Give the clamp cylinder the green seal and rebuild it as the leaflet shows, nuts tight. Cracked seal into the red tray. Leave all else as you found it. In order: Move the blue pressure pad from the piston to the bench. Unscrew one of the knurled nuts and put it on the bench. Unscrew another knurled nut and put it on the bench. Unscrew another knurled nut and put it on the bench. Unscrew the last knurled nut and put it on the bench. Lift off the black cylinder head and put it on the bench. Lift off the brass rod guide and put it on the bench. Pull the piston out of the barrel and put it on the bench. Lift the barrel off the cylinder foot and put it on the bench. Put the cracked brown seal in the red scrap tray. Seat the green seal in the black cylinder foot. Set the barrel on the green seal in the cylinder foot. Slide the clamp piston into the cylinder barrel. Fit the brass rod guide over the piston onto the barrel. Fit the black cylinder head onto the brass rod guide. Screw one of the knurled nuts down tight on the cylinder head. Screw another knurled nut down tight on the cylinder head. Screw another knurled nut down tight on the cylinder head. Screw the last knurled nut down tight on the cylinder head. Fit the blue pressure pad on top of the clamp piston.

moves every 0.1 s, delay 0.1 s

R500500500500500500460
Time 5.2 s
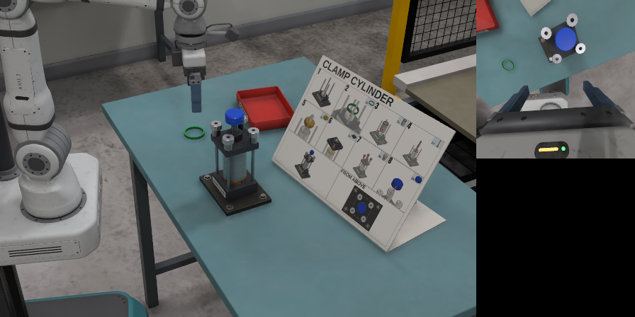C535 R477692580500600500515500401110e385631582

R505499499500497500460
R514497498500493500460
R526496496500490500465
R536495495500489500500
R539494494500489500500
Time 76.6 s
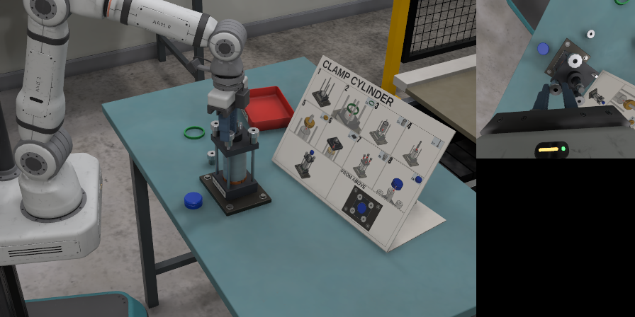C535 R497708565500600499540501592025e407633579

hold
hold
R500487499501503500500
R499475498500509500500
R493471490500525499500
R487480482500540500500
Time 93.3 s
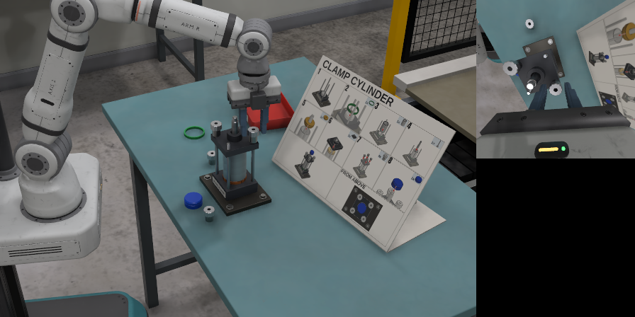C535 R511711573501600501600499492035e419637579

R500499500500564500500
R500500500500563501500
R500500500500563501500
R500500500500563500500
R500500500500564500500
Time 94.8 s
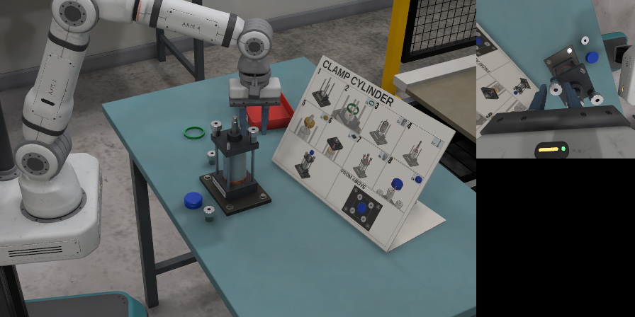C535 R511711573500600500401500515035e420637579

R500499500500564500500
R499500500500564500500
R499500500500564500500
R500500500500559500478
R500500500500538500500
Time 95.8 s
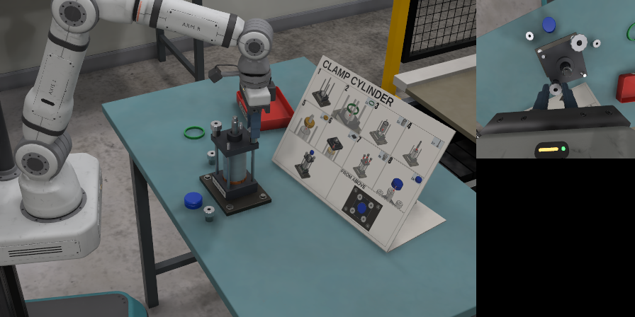C535 R511711573500600500469499595026e420637579

R500500500500439500500
R500500500500437500500
R500500500500437500500
R500500500500437500500
R500500500500437500500
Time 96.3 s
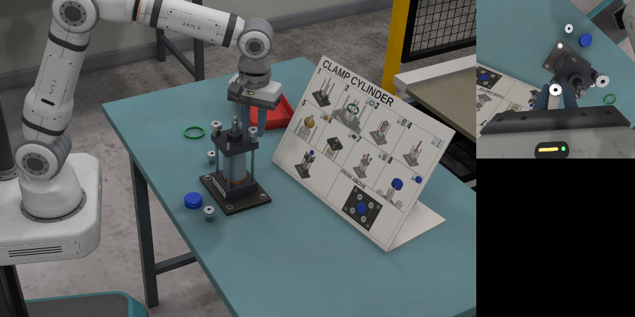C535 R511711573499600500402500518025e420637579

R500500500500436500500
R500500500500436500500
R500500500500436500500
R500500500501437500500
R500499500501437500500
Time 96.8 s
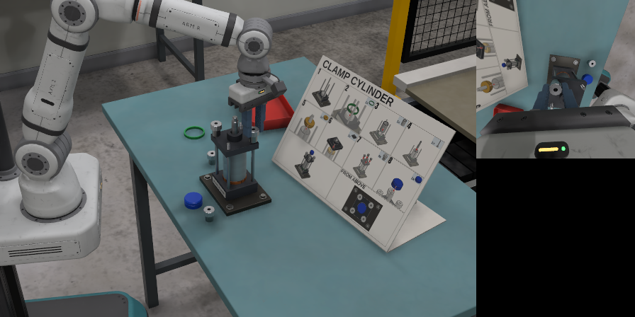C535 R511711573500600500440500420025e420637579

R500499500500437500500
R500499500500436500500
R500499500500436500500
R500499500500436500500
R500499500500437500500
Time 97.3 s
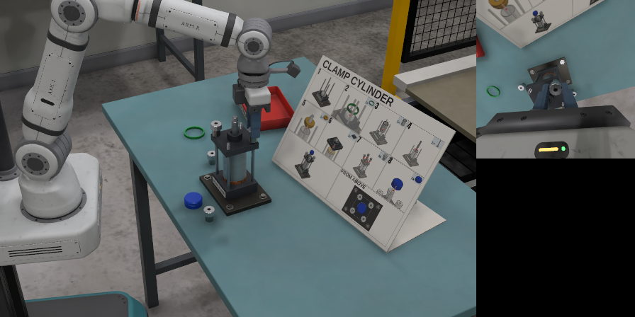C535 R511711573500600500545500411025e419637579

R500499500500437500500
R500499500500436500500
R500499501500436500500
R500499501500436500500
R500499501500437500500
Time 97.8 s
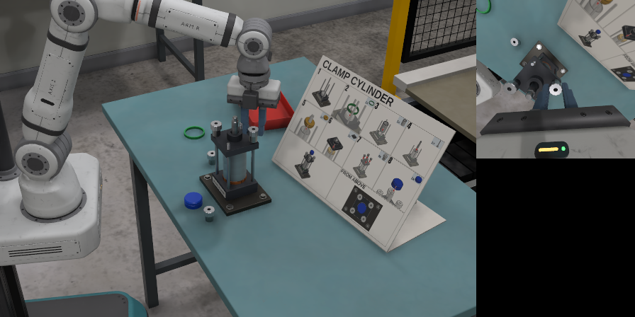C535 R511711572501600500600499500025e419637579

R500499501500437501500
R500499501500437500500
R500499501500436500500
R500499500500440500500
R500499500500461500500
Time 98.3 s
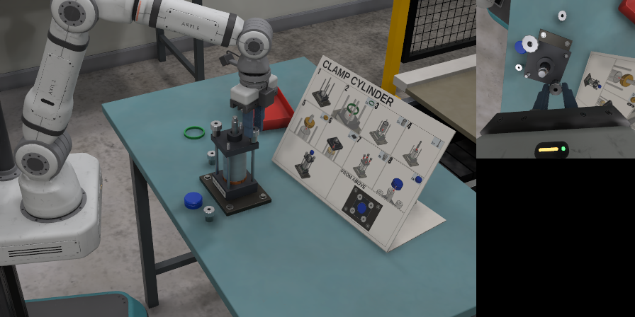C535 R511711573500600500539500592025e420637579

R500500500500484500500
hold
hold
R500500500500500500510
hold
hold
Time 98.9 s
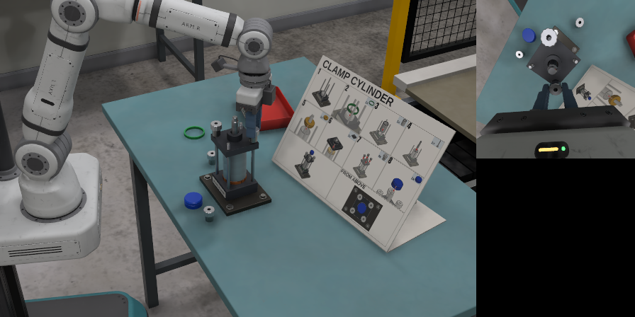C535 R511711573500600500533500594029e420637579

hold
R500499500500504500500
R500499500500524500500
R500500500500547500500
R499500500500561500500
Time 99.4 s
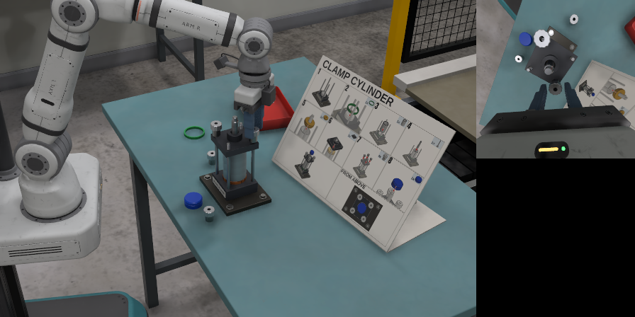C535 R511711573500600500561500579035e420637579

R499500500500564500500
R500500500500564500500
R500500500500563500500
R500500500500563500500
R500499500500563500500
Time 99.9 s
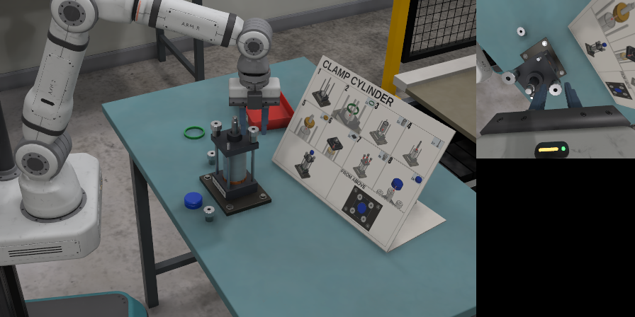C535 R511711573500600500598500481035e419637579

R500499500500563500500
R500500500500564500500
R500500500500564500500
R500500500500563500500
R500500500500563500500
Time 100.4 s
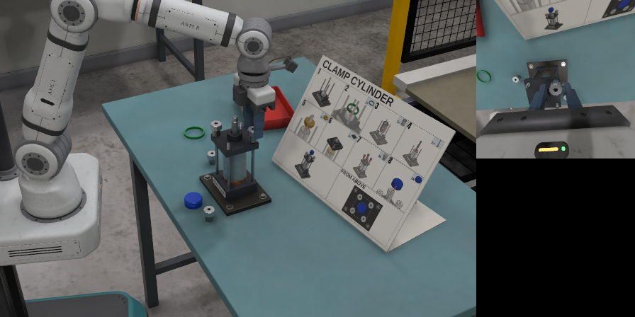C535 R511711573501600500527500404035e420637579

R500500500500564500500
R500500500500564500500
R500500500500563500500
R499500500500563500500
R500499500500563500500
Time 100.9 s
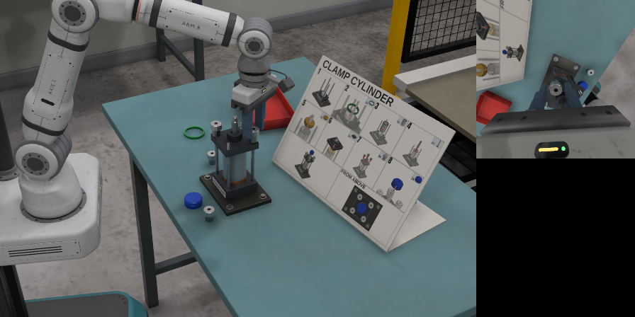C535 R511711573500600499426499433035e420637579

R500499500500564500500
R500500500500564500500
R499500500500564500500
R499500500500563499500
R500500500500563499500
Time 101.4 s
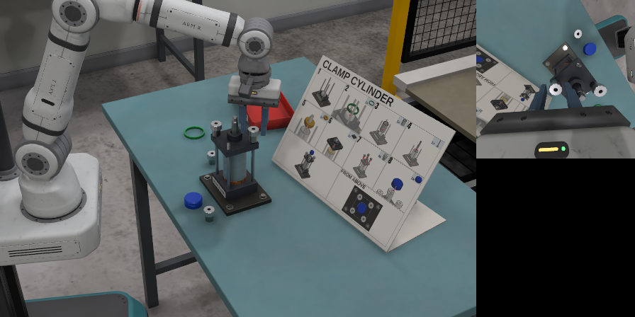C535 R511711573500600500407500536035e420637579

R500500500500563500500
R500500500500564500500
R500500500500560500478
R500499500500539500500
R500499500500516500500
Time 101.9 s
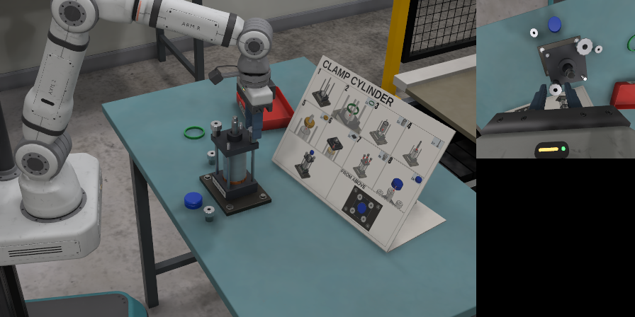C535 R511711573500600500481500598026e420637579

R500500500
hold
hold
R500500500500496500490
R500500500500475500500
R500500500500452500500
